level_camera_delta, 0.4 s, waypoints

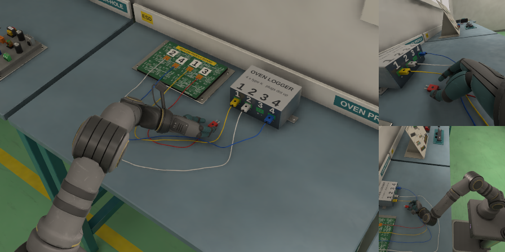R 0 942 840, 58 58 57, 70 0 -72, 15, tips 13 20 105, 13 59 106, 5 36 62. Base. Camera 965, -4 75 66, 100 5 0

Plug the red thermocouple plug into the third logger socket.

R510515509500500500491t500505500i500493500m500500499 B500500500
